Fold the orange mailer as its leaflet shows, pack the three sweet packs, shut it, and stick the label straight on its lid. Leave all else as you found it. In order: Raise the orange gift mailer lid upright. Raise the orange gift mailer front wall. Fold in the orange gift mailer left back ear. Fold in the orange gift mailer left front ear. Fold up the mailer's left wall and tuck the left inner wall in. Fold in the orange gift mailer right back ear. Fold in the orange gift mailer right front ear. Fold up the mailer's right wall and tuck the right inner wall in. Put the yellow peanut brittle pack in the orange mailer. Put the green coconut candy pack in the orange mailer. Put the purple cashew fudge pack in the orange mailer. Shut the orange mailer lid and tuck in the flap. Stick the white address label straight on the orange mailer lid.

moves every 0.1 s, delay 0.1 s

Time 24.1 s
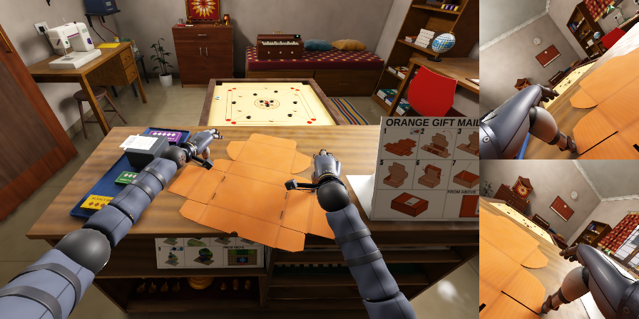C540 R563628386512582556517443580096t514490624i521606624m504606625r487607622l472604602e577629267 L474628416525582551467557425096t515507624i521394624m504394625r487393622l472396602e423603301 E500540

R495505496501492499500t501499500 L486504469501495495500t500504499
R494505496500491500500t501497499 L485504466499493494500
R493504498500490500500t502494498 L484504466499492494500t500507498
R493504498500490500500t503492498 L485504465499493495500t500508498
R492504497500490500500t503491497 L486504465499493495500
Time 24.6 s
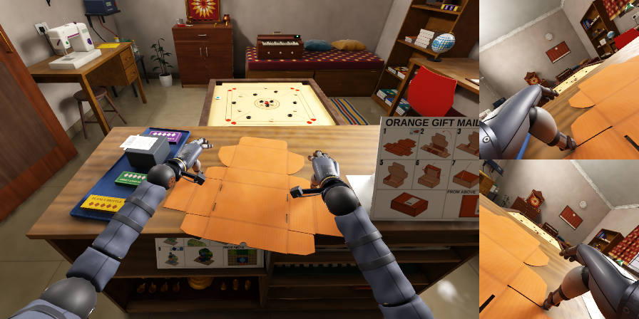C540 R560628385504582557504442582096t513494625i521606624m504606625r487607622l472604602e585626266 L467628399527580554481560422096t515506624i521394624m504394625r487393622l472396602e418620282 E500540

R490504496500490501500t504490497 L486504464499493494500t500508498
R490504496500490501500t504489497 L487504464498493494500t500508497
R490504496500490500500t505489497 L487505465498493494500t500509497
R490505496500491500500 L490505469499494495500
R491505496499493501500t506490497 L492504474499495496500t499506498i500502501m500502500r500502500l500502501
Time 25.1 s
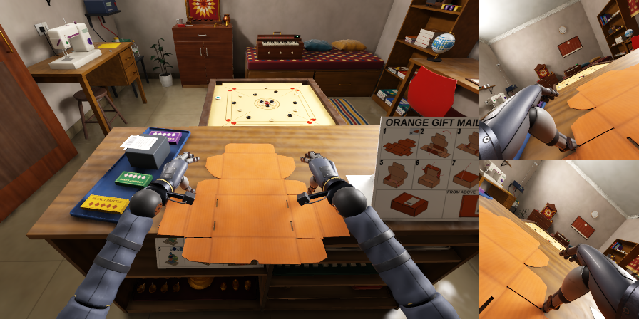C540 R555628383493582557488443581096t513489623i521606624m504606625r487607622l472604602e594622266 L460628379528577557499559420096t517507624i521394624m504394625r487393622l472396602e419630263 E500540

R491497497499495500500 L495496486498496496500t499507498i500501500m500501500r500501500l500501500
R490485498499495498500t506491497 L497484499498498494500t499504499i500502501m500502500r500502500l500501501
R482477490499492496500t503496499 L496480504497498490500t499502500i500499500m500499500r500499500
R473479474497489492500t498504501 L495485500495497486500t499497502i500502501m500502500r500502500l500501501
R467482464496486490500t496507502 L494489497495496483500t500499501i500501500m500501500r500501500l500499500
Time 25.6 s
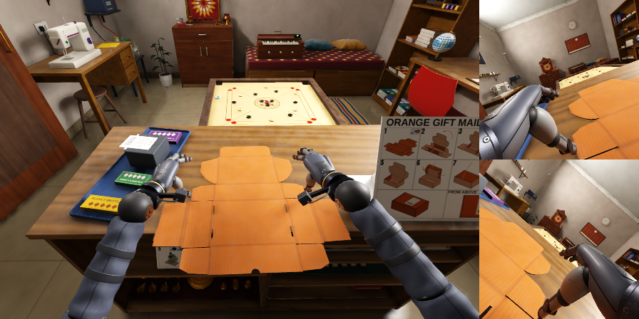C540 R544619374492585552471448580096t518483621i521606624m504606625r487607622l472604602e600617268 L457621377539575553514552416096t515511623i521397625m504396625r488396622l472397603e421631261 E500540

R466483463495485490500 L494491497495495483500t500498501l501500500
R468486464496485490500 L494492497494495483500l501500500
R471490465498484489500 L495492497494496483500i500497499m500501500r500501500l500501500
R476496467500485488500t500501501 L495492497494496483500t500497501i500497499l499500500
R482502469503486488500 L494492497495496483500t500499500i500496499l499498499e501500500
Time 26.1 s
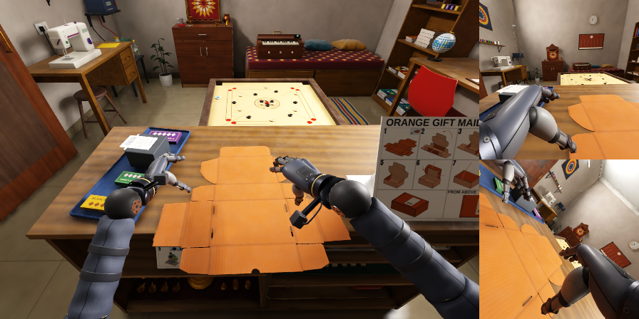C540 R530614357496588547442460571096t515487623i521606624m504606625r487607622l472604602e605611271 L455616376556566550534536413095t515509624i521400626m504397625r488397622l472398604e425633261 E500540

R486507471504486489500 L494492497495496483500t500499500i500498499m500501500l500501501e498500499
R487508471505486489500 L494492497494496483500i500498499m500502500r500501500l500499500e493499499
R487509472505486488500 L496493497494496483500l500502501e495499500
R487509472505486488500 L495493498493496484500t500499500i500501500r500501500e502500501
R488509472505486489500 L495495501492496484500i500501500r500501500e505499505
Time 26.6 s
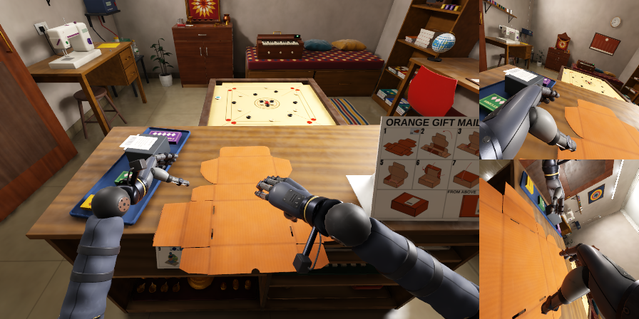C540 R522619340503583556416471546096t515488623i521606624m504606625r487607622l472604602e609609268 L453611374573549548550510414093t515507624i521399625m504399625r488398622l472401605e424632261 E500540

R488509472506486489500 L496496504491496485500e500497509
R488509472506486488500 L497498506489497486500
R487509472505487488500 L497500508487498487500m500501500r500501500
R487508472505487489500 L497500510487498487500
R488508471505486489500 L497500510487498488500i500501500l500499499e496491518
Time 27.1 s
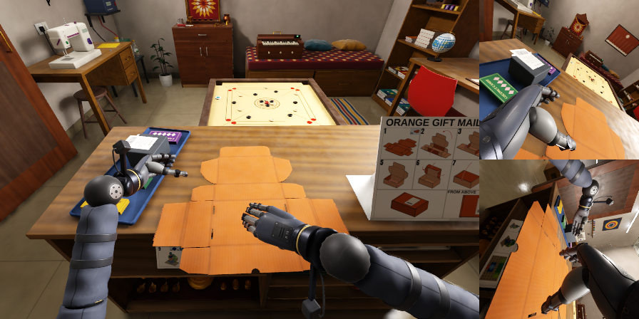C540 R515623324504575566403488520096t515488623i521606624m504606625r487607622l472604602e610608267 L451610378582539542553477418092t515507624i521399625m504399625r488399622l472401605e426630268 E500540

R489509472505486489500 L497501510487498488500e494491517
R489508475505488489500 L497501509487498487500t500499500
R492505483503492493500 L497500509487498487500
L498500510487498487500m500501500r500501500e499490516
L498500510487498487500e496489515
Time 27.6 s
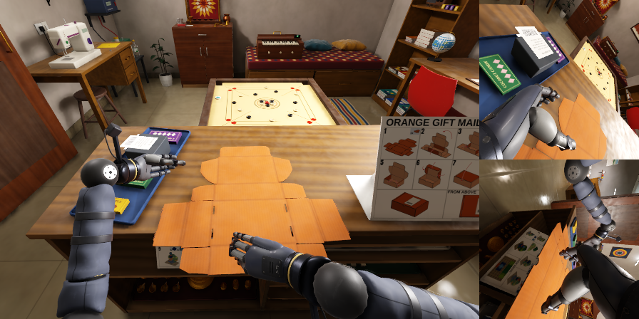C540 R511626316503571571400500505096t515488623i521606624m504606625r487607622l472604602e609609267 L450610383589527537546445430091t515506624i521400625m504400625r488400622l473403606e425625277 E500540

R500500500500500500500 L497501509487498488500l499497499
L497501509487498488500
R500500500 L498500509488498487500i500501500
L498500509488498487500
L497501509487498487500t500499500m500501500r500501500e498489515
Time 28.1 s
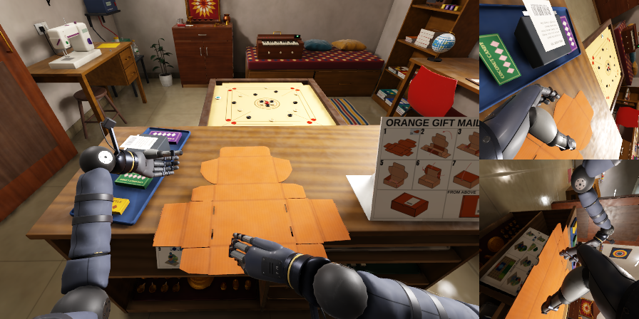C540 R511626316503571571400500504096t515488623i521606624m504606625r487607622l472604602e609609267 L449610388593514535531420448090t515506624i521401625m504400625r488400621l472400605e425620285 E500540

L497501509487498487500e495488514
L497500509487498487500
L498500509487498488500
L499500508488498489500
L499500505492499492500
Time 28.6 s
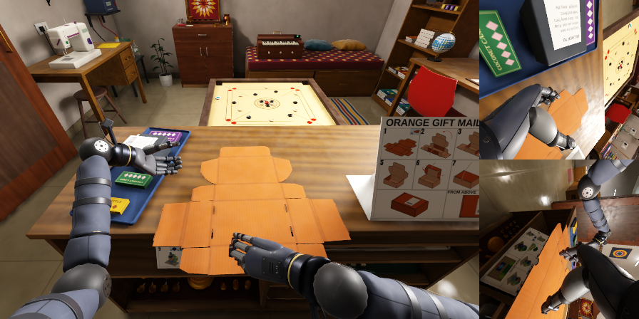C540 R511626316503571571400500505096t515488623i521606624m504606625r487607622l472604602e609609267 L448610393593501536512405470088t516505624i521401625m504401625r488401621l472400605e425613293 E500540

L499500502
hold
hold
R497513497500501500500
R495525494500503500500
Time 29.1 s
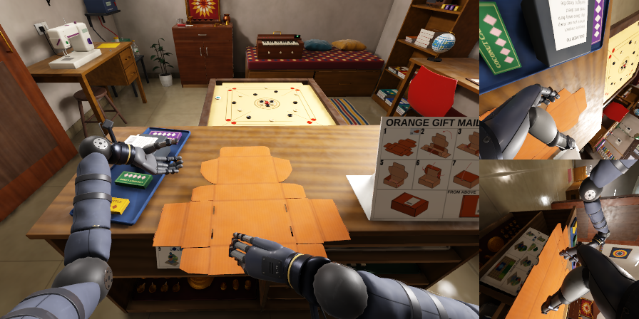C540 R510630315504571571400500506096t515488623i521606624m504606625r487607622l472604602e608611266 L448610393593500536511405471088t516505624i521401625m504401625r488401621l472400605e425612294 E500540

R496525495
R498519499 L501501500
R500518501 L505508501500501500500e497501498
R500517501 L510516502e495502496
R500511501 L512519503500501500500e499503497
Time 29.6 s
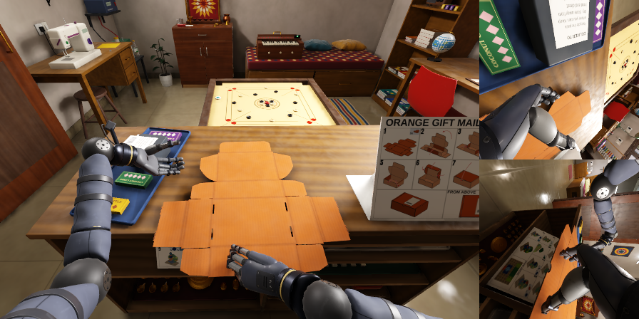C540 R510640314505571571400500507096t515488623i521606624m504606625r487607622l472604602e607614260 L450613394593500536511405471088t516505624i521401625m504401625r488401621l472400605e424613293 E500540

L515516504500502500500e504502500
L523511505e504500502
Ri501500500 L531506508e506499503
L536504509e506497504
L538503509e504495506
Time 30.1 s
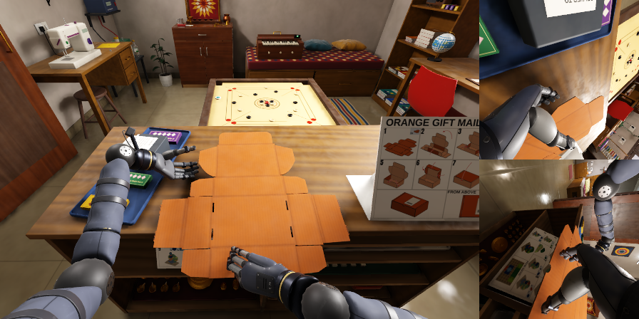C540 R510640315505571571400500507096t515488623i521606624m504606625r487607622l472604602e607615260 L464619397594500534510405471088t516505624i521401625m504401625r488401621l472400605e426612294 E500540

L539503509e503493507
L538503509e505492509
L533502508e509493509
R500499500 L527502507
R500492500i501499500 L516500504
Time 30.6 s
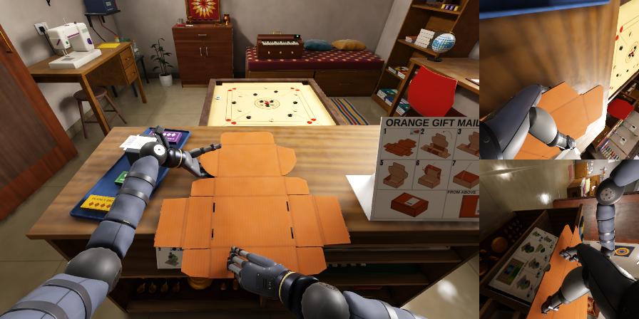C540 R510640314505571570400500507096t515488623i521606624m504606625r487607622l472604602e607615260 L484620402594500534510405471088t516505624i521401625m504401625r488401621l472400605e431609298 E500540

R500484501
R499480501
R499481503i499501500
R500485515
R499489529
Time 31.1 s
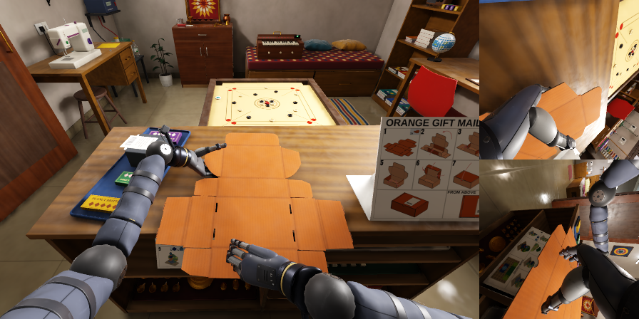C540 R510631320505571571400500507096t515488623i521606624m504606625r487607622l472604602e607612266 L484620402594500534510405471088t516505624i521401625m504401625r488401621l472400605e431609299 E500540

R498491539
R498492544
R499493543 Li501500500
R499497540
R499504534
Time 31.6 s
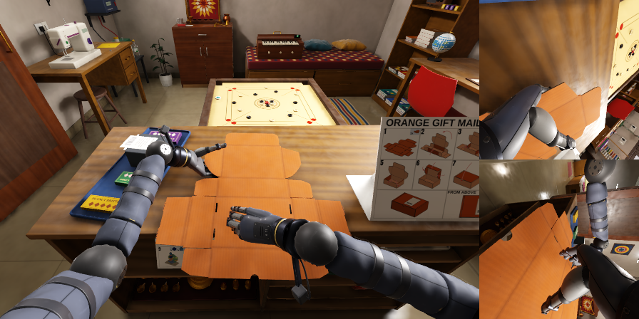C540 R509628340505571570400500507096t515488623i521606624m504606625r487607622l472604602e603607278 L484620402594500534510405471088t516505624i521401625m504401625r488401621l472400605e431609298 E500540

R499511527
R499515514
R500517504
R500517499 Li499501500
R501517499 L500498499501500501500
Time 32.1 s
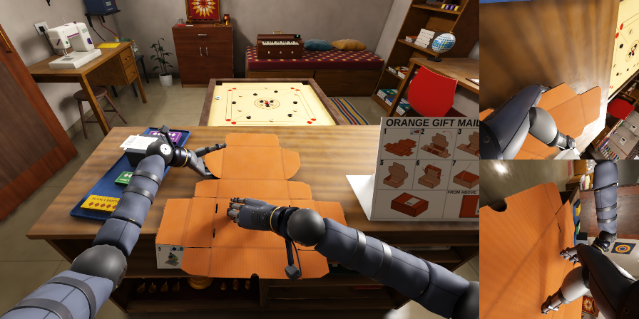C540 R508635348504570571400499507096t515488623i518606624m504606625r487607622l472604602e601608279 L484620402594500534510405471088t516505624i521402625m504401625r488401621l472400605e431609299 E500540

R501514499 L500490495507502503500l500501500
Rt501500500 L501481491514504504500e483507491
Rt503500500i506499501 L501478488517504505500i500499500l501502501e479507489
R501508501i507499501 L500478487517504506500l500498499
Rt504500501i508499501 L501480485517505505500l501500500
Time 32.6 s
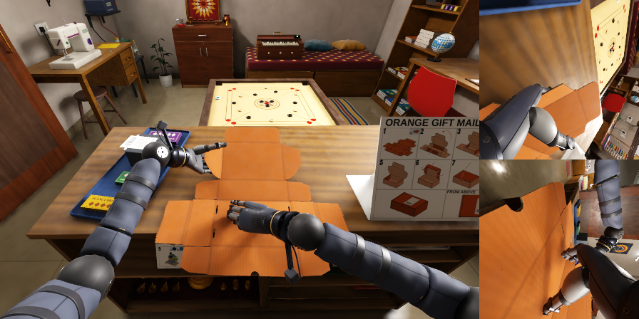C540 R508636348503570572400498507096t512487622i516606624m504606625r487607622l472604602e601609278 L485610396596499527515418445089t516505624i521401625m504401625r488401621l472399604e424613294 E500540

Rt505501501i509500501 L501482484517505505500l501502501
L500483483517504505500l501504502
L500484482517504504500l501502501
Rt505501501 L500486480517505504500i500502500l501503501
Ri508500501 L500487480517505504500
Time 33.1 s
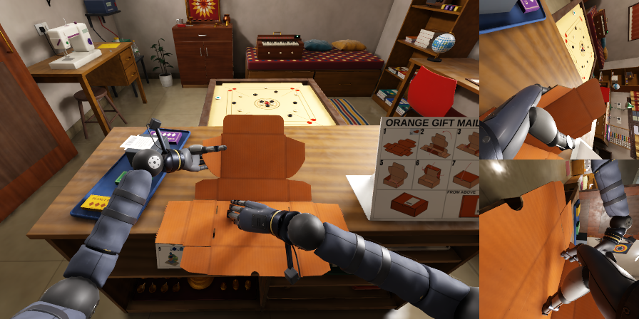C540 R508636348503570572400498507096t514487623i518605624m504606625r487607622l472604602e601609278 L485602386598500520515439422089t516505624i521401625m504401625r488401621l472402605e419618285 E500540

Ri509500500 L500489479517504503500i501502501
L500491478517504503500
Ri510499501 L499492478518505503500l500499500
L499494477518505502500
Ri510498501 L499496477518505502500l501501500
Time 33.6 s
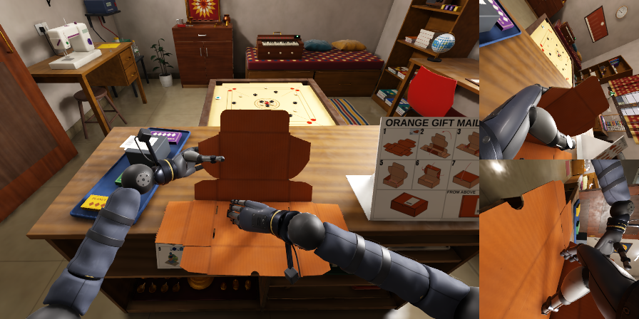C540 R508636348503570572400498507096t515487623i520606624m504606625r487607622l472604602e601609278 L484597373599500511511470405088t516505624i521401626m504401625r488401621l472402605e413623275 E500540

L500497479516504502500
Ri510498501 L500499487510502501500l501503501
L500500496l500500501
Li500502500
Rt504502501i510498501 Ll499499500
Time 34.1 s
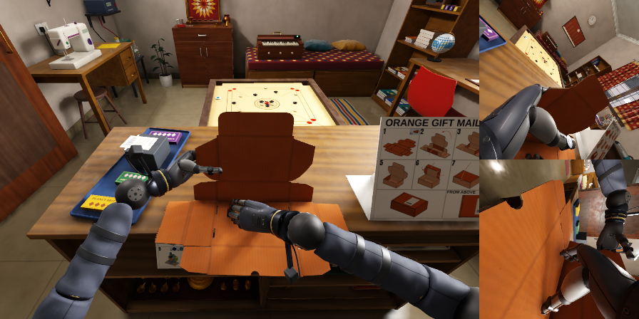C540 R508636348504570572400497508096t516487623i520606624m504606625r487607622l472604602e601609278 L484596367600500508508485401088t516505624i521403626m504401625r488401621l473404607e411625269 E500540

Li499500500l499497499
L500501499501501500500l499496498
Rt503502500 L500501490507502500500
L500501481514503501500l500498499
L499502477517504501500i500501500l499497499
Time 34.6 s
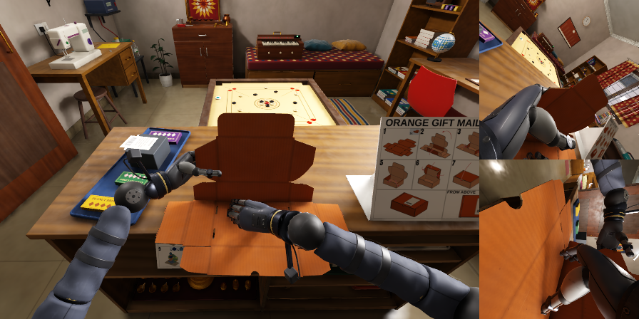C540 R508635348504570572400497508096t516487622i521606624m504606625r487607622l472604602e601609278 L484597361600500504504500400088t516505624i520401625m504401625r488401621l472401605e410626266 E500540

Rt503502501 L499503477518504500500
Ri510497501 L500506477519504500500
Rt503503501 L500507476519504500500i501501500l501501500
L500509475518503500500l501502501
L501512473518502500500
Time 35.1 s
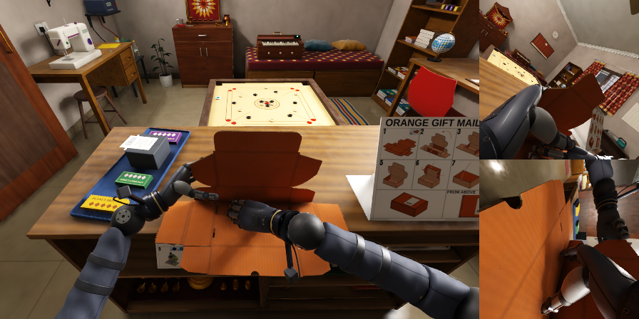C540 R508635348504570572400497508096t516488623i521606624m504606625r487607622l472604602e601609278 L483600348600499498498530405088t516505624i521402625m504401625r488401621l472400605e417632253 E500540

Rt502504501 L502516465516501500500
L502519459512501500500
L502519462506501500500
Ri510496501 L501515474
L500502501500500500500i500499500
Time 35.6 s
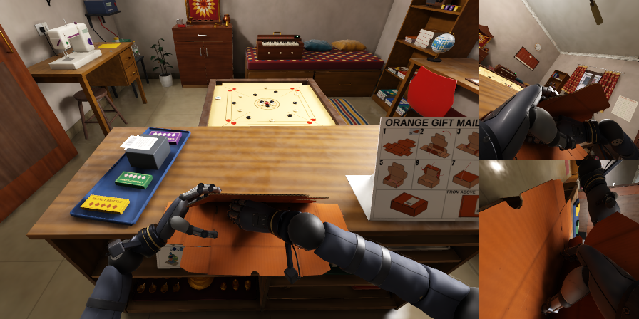C540 R508636348503569572400497508096t515489623i521607624m504606625r487607622l473604602e601609278 L484608330600500496497547412088t516505624i521402625m504401625r488401621l472400605e425636234 E500540

Rt503503500 L498490527
L495486544
Ri509495502 L492487551
L486491552
Ri509494502 L478496550
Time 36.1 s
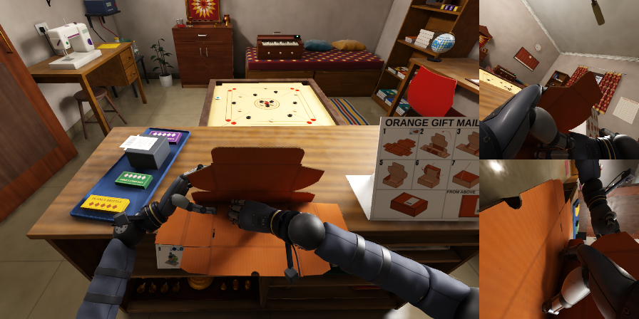C540 R508635348503570572400497508096t515490622i522607624m504606625r487607622l472604602e601609278 L479602354600500496496547412089t516505624i521401625m504401625r488401621l472401605e424634256 E500540

L467501543
L459504533i499500500
Ri508494502 L453504520501499502500
Rt504501501 L454503507502498504500t499502500i500499500m500499500r500498500l500499499
L466501492504495508500e476497488
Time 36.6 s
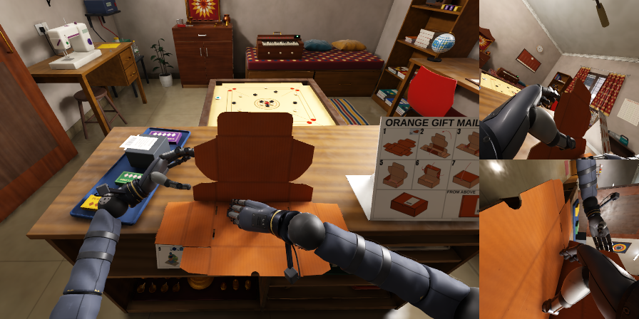C540 R508635348503570572400497507096t515490622i522606624m504606625r487607622l472604602e601609278 L459603365600503497496549413090t515505624i521401625m504401625r488400622l472401605e417627269 E500540

R501509499i508494501 L481499481507493512500t500503500i500498500m500497500r500497500l500497499e477502475
R503498499495500496500 L491497476508493514500l500500501
R505487500491500497500t504502500 L496497476508493515500t500502500i500498500m500497500r500498500l500499500
R507486502486499498500t500499500i505493502 L497497476508493515500l500499499
R507490502483498499500t497497500i497499501 L497496474509493515500t500502499i500498499m500497500r500498500l499497498
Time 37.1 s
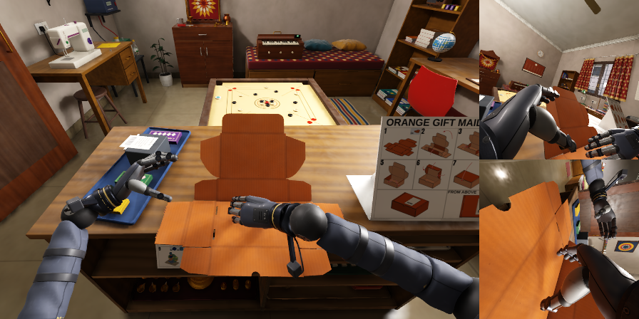C540 R510632348504578562400499507096t519491623i529600625m504606625r487607622l472604602e602604283 L452602353595528513493559420096t515509624i521397625m504397625r488397622l473400604e407628253 E500540

R507495502481498499500i494504500 L497496474509493515500m500498500r500498500
R507498503481498500500i494506499 L497497474509493515500t500503499i500497499m500498500r500497500l499495498
R507498504481498501500i496504499 L499498474509493514500t500502500
R508498503481499501500t499500500 L503500472509494514500i500499500
R508498503481499500500 L515505468509497513500m500499500
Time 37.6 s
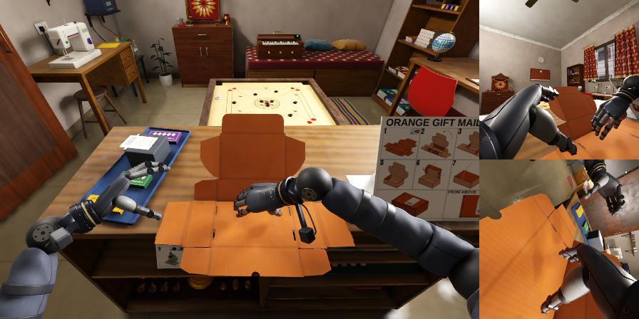C540 R514631348502595531400501503096t516488623i522605624m504606625r487607622l472604602e602596291 L451602339581549532485570430096t515512623i521394624m504395625r488393622l472396602e401627236 E500540

R507499503481498500500 L526510464510501513500
R507500503481498501500 L533513463510504511500
R507502503483499501500 L536515462510505510500
R505508502489500500500 L537515462510505510500
R502514500496500500500 L537515462510505510500
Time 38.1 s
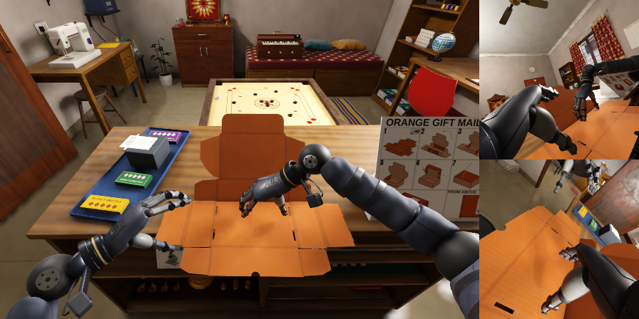C540 R517632348500600501400500501096t515488623i522606624m504606625r487607622l472604602e596594296 L468609319571559539466577446096t515512623i521394624m504394625r488393622l472396602e407628217 E500540

R500518499 L537517463510505510500
R500517500500500500500e499503498 L536521467510505510500
R501514500 L532532479508503508500
R501513500 L528541495505501505500
L525539511503500503500
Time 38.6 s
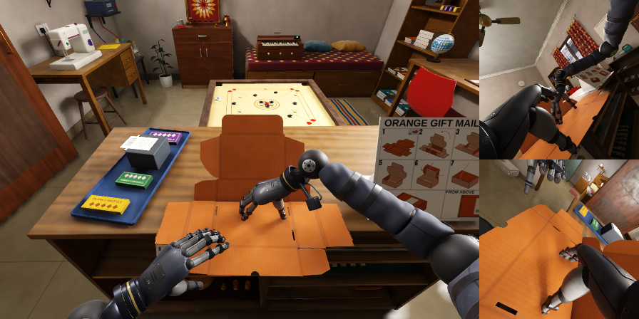C540 R517636349498600501400498500096t515488623i522606624m505605624r487607622l472604602e596595296 L488627307564563545451578461096t515512623i521394624m504394625r488393622l472396602e416627205 E500540

Rm499501502 L523529522503499502500
L520515527
Rm499502502 L515504527e516514527
L508500518e510509518
R501513499m499502502 Le504504507
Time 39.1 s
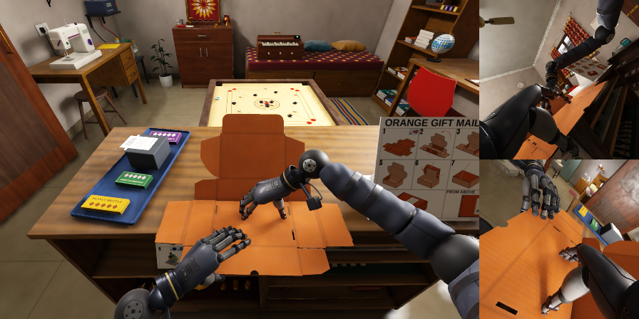C540 R517635350497600501400497501096t514488623i522606624m503606625r487607622l472604602e597595296 L496632317562563547450578462096t519517621i521394624m504394625r488393622l472396602e425633215 E500540

Lt496494502
Rt501500500
Rm501501501 Lt495493502
Rt502500500m502501501 Lt495493502
Lt495492502
Rm503501501 L499488504500503500500
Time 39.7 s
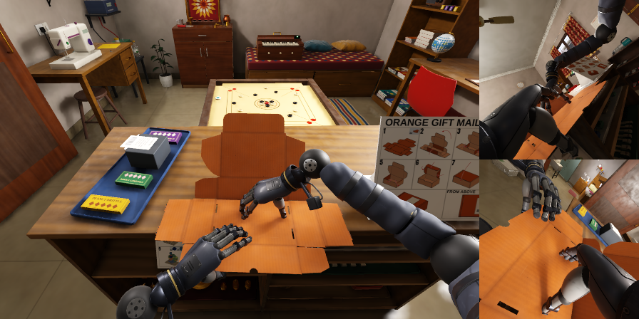C540 R517635350497600502400497501096t514488623i522606624m502607625r487607622l472604602e597595296 L496632317562563547450578462096t516514622i521394624m504394625r488393622l472396602e425633215 E500540

Rt503500500 L497472505500505500500
L497464513499501501500t496493502
Rm504500501 L499464522498494503500e508507528
L500470528497488504500e516507529
L500478531496484505500e524507527
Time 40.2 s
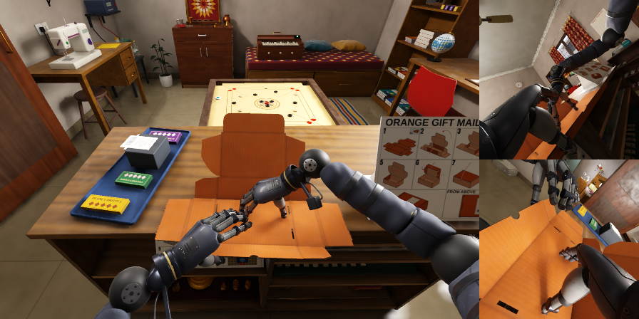C540 R517635350497600502400497501096t515488623i522606624m503607625r487607622l472604602e597595295 L495618323559566547449575459096t515511623i521394624m504394625r488393622l472396602e427636227 E500540

L499489533495482505500e529506525
L498496535495482505500t497495501e529504524
Rm504499501 L498503535495483505500e525502522
Rt503500500 L498509533495484504500e520500520
Rt503501500 L498513528496485504500e515500515
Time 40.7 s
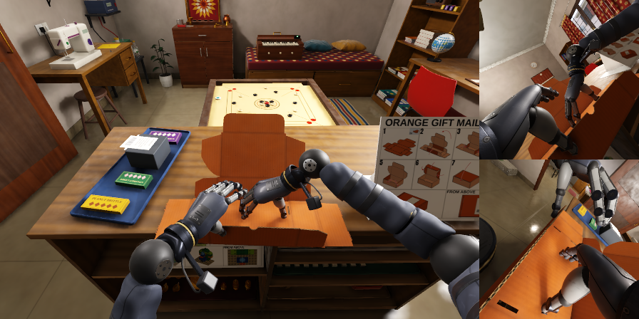C540 R517635350497600502400497502096t515488623i522606624m504608625r487607622l472604602e596595295 L494615342534576555462565435096t516513623i521394624m504394625r488393622l472396602e442638239 E500540

L498515523497488503500t495494501e511500510
Rt502502500m504498501 L498506508500497501500e486500509
Rt502503500m504497501 L499493491503507499500e455497509
Rt503503501 L499489479505513498500t496494502e443494505
Rt504504502m503495502 L500489472505516498500t498495501
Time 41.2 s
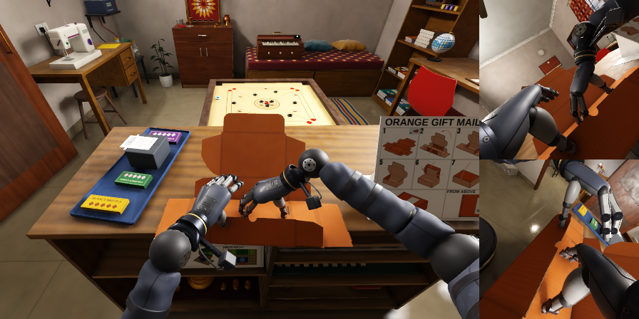C540 R517635350498600501400498501096t516488622i522606624m505609624r487607622l472604602e597595295 L494614342534575557462566435096t513510623i521394624m504394625r488393622l472396602e431637244 E500540

Rt503505502m502495502 L499491473500511499500
Rt502505501 L496493478494502501500t500495501i500502501m500502500r500502500l500502501
Rt501504500m502495502 L492496485489496503500t500497501i500501501m500501500r500501500l500501501
Rm501494502 L489497493487493503500t501496501i500503501m500504500r500504500l500503502e508500511
L485497500486493502500t501497501i500503501l500502501e503498521
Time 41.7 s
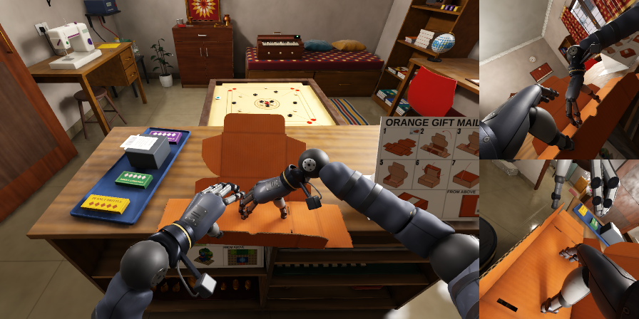C540 R517635350498600501400498501096t516489622i522606624m505610624r487607622l472604602e596595296 L491610332534582547460557429093t513505625i521397625m504396625r488396622l472397603e425636245 E500540

Rm501492503 L482497504484495501500t502500500i501500500m500501500r500501500l501500500e501497525
Rt501503501 L480496505484496499500i500502500m500504500r500504500l500502501e500495526
Rt500503501m501491503 L480496505485497498500i500502500
L486498504490498499500i500500499r500503500
Rm501491502
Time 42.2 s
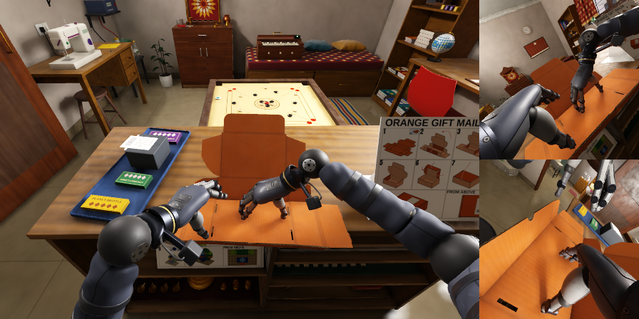C540 R517635350497600501400497501096t516488622i522606624m504608625r487607622l472604602e596595296 L482609332533591527466538414087t515505625i521404627m504401625r488401622l472401605e425634256 E500540

Rm501491502 L499501501499500501500i500496498
Rt499504501 Li500492498
Lt500494501i500495499m500502500
Rm501490502 Lt500500499i500498499m499500500
Lt500501499m500499500
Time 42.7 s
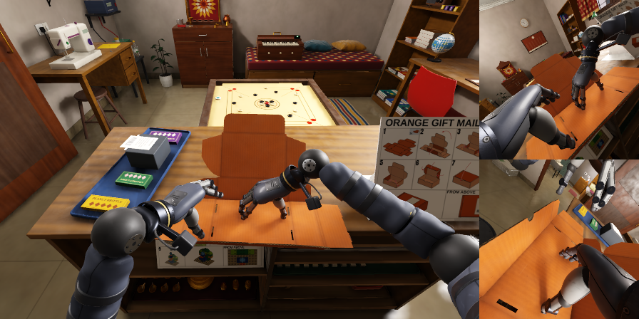C540 R517635349497600501400497501096t516488622i522606624m504608625r487607622l472604602e596595296 L481609332532591526466536413085t515502625i521400626m504402625r488401622l472401605e425634257 E500540

Lt500501500i500499500m500499500
Lt500502500i500500499
hold
Rt499504501m501489503
hold
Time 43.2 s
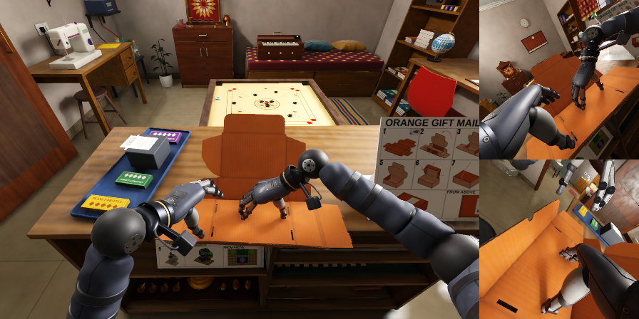C540 R517635349497600501400497501096t516488622i522606624m504608625r487607622l472604602e596595296 L481609332532591526466536413088t515505624i521402625m504401625r488401622l472401605e425634257 E500540

Rt498504501
hold
Rt498504500m501489502
hold
Rm501488502
Rt498505501
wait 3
Rm501487502
hold
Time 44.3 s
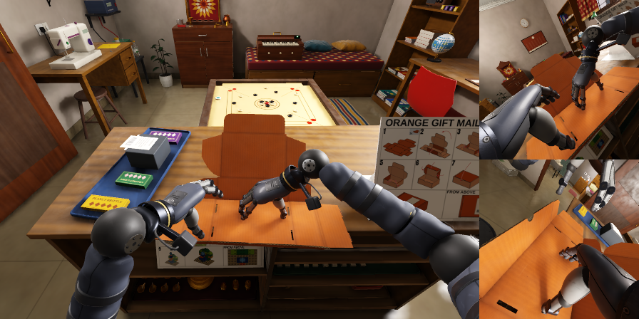C540 R517635349497600501400497501096t515489622i522606624m504607625r487607622l472604602e596595296 L481609332532591526466536413088t515505624i521401625m504401625r488401622l472401605e425634257 E500540

hold
hold
hold
hold
hold
Rm502487503
hold
Rm502486503
hold
hold
hold
hold
hold
hold
hold
Rm501485502
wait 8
Rt499505501
hold
hold
hold
hold
Rm502485502
hold
hold
hold
hold
Rm501484502 L488503509494496497500t500497500i500504500m500503500r500502500
L475505516488493494500t500496501i500503501m500501500r500506500l500505502
L469506519486491493500t501484501i500509501m500504500r500507500l500506503
Rm501486502 L468507519485491493500t500494500i500508500m500507500r500506500l500502501
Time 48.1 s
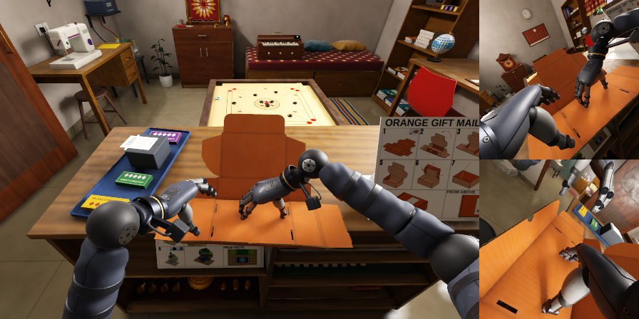C540 R517635349497600501400497501096t515489622i522606624m504605625r487607622l472604602e596595296 L474610336536592518474528408082t515501625i521404626m504403625r488405622l472404606e424633260 E500540

L468507518485491493500t500493499i500509499m500512500r500505500l500507502
Rt499504501m501490502 L469507520486491494500t500498500i500501500m500503500r500504500l501505502
Rm502491502 L471510526487492494500t501483499i500507500m500505500r500506500l500506501
Rm502492503 L474514534488493495500t500498500i500505500m500505500
Rm502493503 L484517542493495497500t500499500m500505500r500505500l500503500e503491522
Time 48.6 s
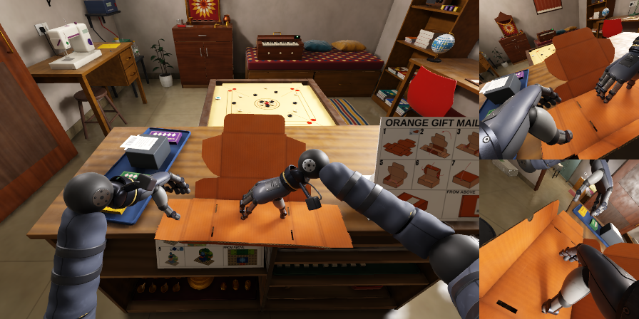C540 R517635349497600501400497501096t515489622i522606624m504602625r487607622l472604602e597595296 L457615349547588498493502400052t516484625i521418626m504415625r488415622l473414609e421628269 E500540

Rm502494503 L495519547t499503500i500502500m500505500r500504500l500503500e508491523
Rm501495502 L501520549t500488498i500506499m500502499e508490524
Rm501495502 L504521546t500500499i500501500m500502500e509490523
Rt500503501m501496502 L513522533t500503500e508494514
Rm501497502 L523521518e503498504
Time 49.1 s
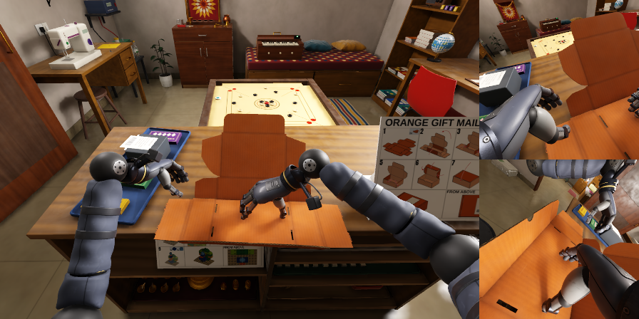C540 R517635349497600501400497501096t515490623i522606624m504602626r487607622l472604602e597595295 L456625371548588497494500400048t515483624i521421625m504419625r488419622l473417609e425623280 E500540

Rm501498502 L529519505e505503497
L527514496e502504494
Rm501499501 L517499487e491502493
Rm501500501 L506483480500500500500e488501493
L509478477
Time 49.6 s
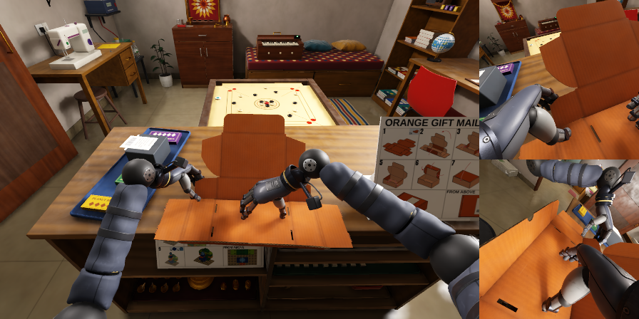C540 R517635349497600501400497501096t515491623i522606624m504603626r487607622l472604602e596595295 L467629369547588498495501400052t515487624i521419625m504419625r488419622l473417609e422625278 E500540

Rt500501500m501501501 L518479479
L527486485i501501500
Rm501502501 L533492491e508499506
Rt500502500m500503501 L534499498i502502500e504496509
L528503503e506497508
